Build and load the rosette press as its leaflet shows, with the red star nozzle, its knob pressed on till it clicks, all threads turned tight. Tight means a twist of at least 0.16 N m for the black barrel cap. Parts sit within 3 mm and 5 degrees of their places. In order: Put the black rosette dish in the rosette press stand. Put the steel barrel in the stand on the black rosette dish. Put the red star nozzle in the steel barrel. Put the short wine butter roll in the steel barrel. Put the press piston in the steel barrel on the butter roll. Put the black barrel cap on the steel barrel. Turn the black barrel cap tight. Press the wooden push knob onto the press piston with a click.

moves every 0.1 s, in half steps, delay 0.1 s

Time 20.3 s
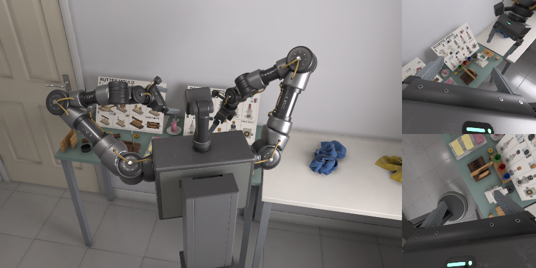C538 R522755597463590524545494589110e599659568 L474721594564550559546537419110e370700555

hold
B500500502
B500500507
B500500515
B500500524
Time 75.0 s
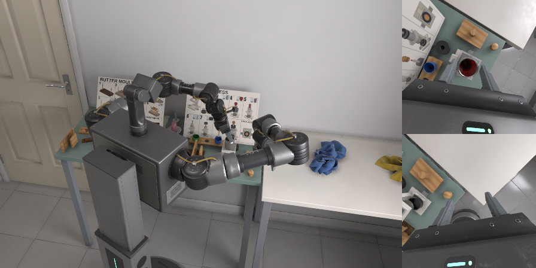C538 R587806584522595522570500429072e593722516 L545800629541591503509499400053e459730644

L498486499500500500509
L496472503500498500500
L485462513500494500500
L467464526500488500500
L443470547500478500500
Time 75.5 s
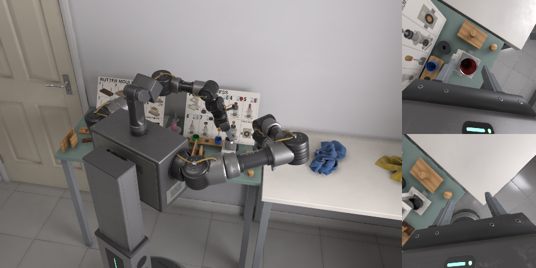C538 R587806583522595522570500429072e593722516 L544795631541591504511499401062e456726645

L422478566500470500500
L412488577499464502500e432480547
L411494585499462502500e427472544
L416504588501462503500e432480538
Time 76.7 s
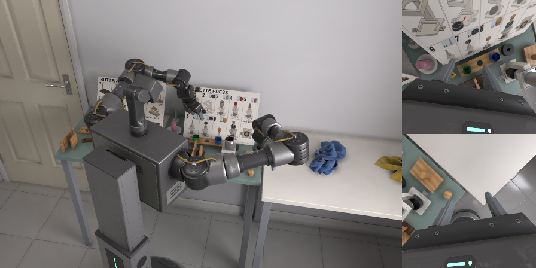C538 R587806584522595522570500429072e593722516 L498800677527591530575499433062e419724664

L402526567502462501500e436508517
L395526562500462500500e433496513
L397524554500462500500e439494510
L407526547500466500500e445502508
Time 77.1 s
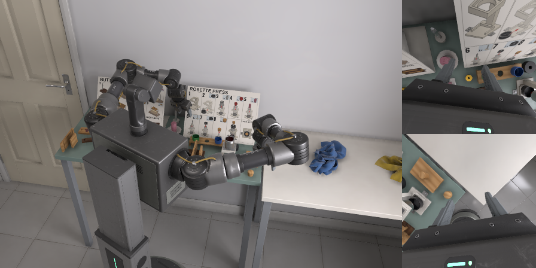C538 R586806584522595522570500429072e593722516 L482804688520591536587500451062e410725667

L428528538500474500500
L455534522500484500500
L479532510
L495522502
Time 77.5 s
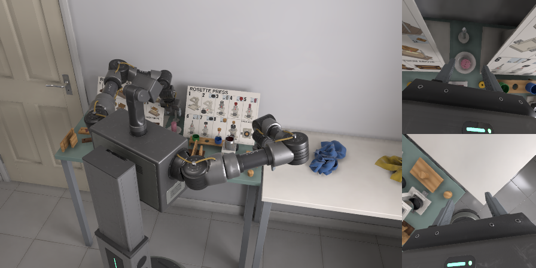C538 R586806584522595522570500429072e593722516 L467810696513591539595500468062e401727668

hold
hold
hold
hold
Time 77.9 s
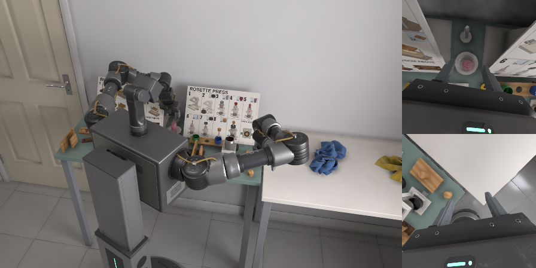C538 R587806583522595522570500429072e593722516 L466812696513591539595500469062e400729668

L502514501500500500483
L504532502
L503558504
L501570503
L499564502
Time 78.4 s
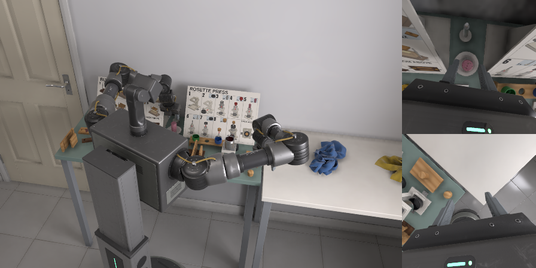C538 R587806583522595522570500429072e593722516 L467818696513591539595500469045e401732668

L498544499502500501500
L500522500
L499508497
hold
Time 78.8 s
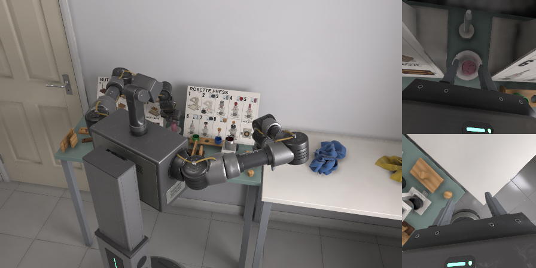C538 R586806584522595522570499429072e593722516 L466828696512591539595501469045e403738668

hold
hold
L500500500500500500497
hold
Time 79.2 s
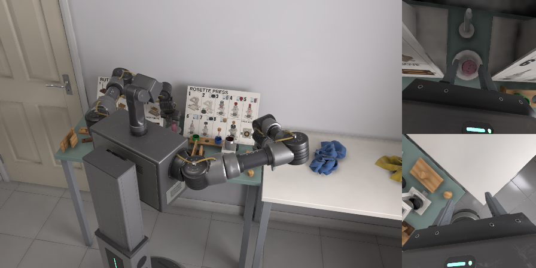C538 R586806584522595522570500429072e593722516 L466828696512591539595501469043e403738668

hold
L500498500500500500497
hold
L500498500500500500497
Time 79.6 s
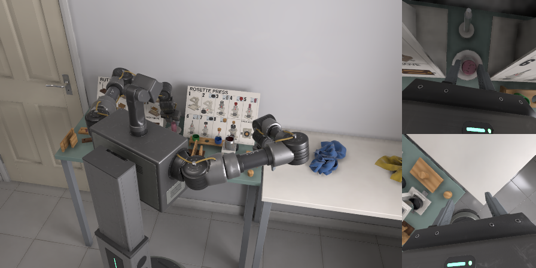C538 R587806584522595522570500429072e593722516 L466828696512591539595501469039e403738668

L500500500
L500500500500500500497
hold
L500500500500500500497
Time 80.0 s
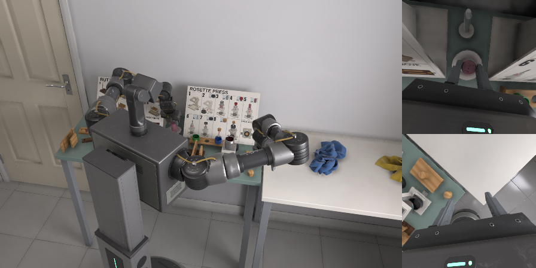C538 R587806584522595522570500429072e593722516 L467828696512591539595501469032e403738668

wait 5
L500500500500500500497
L500500500500500500496
L500500500500500500509
L500500500500500500497
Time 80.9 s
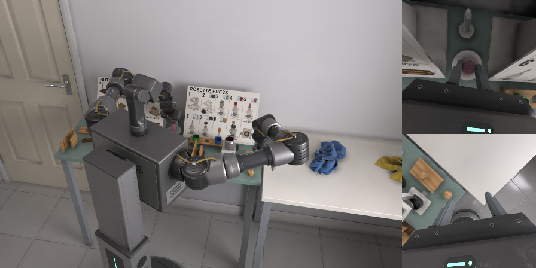C538 R586806584522595522570500429072e593722516 L467828696512591539595501469029e403738668

hold
hold
L498500499500500500496
L498500499500500500509
L500500500500500500497
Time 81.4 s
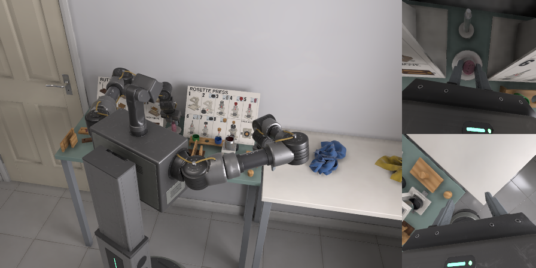C538 R587806584522595522570500429072e593722516 L467828696512591539595501469027e403738668

L500500500500500500496
L500500500500500500509
L500498500
L500486500
L501468498
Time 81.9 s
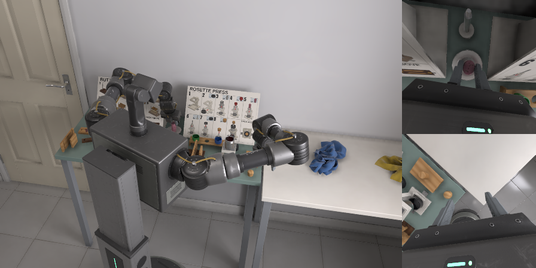C538 R587806584522595522570500429072e593722516 L466827696512591539595501469027e403738668

L509448491500504500497
L521436479498508499509
L544430462500514500500e523450494
L563430445500520500500
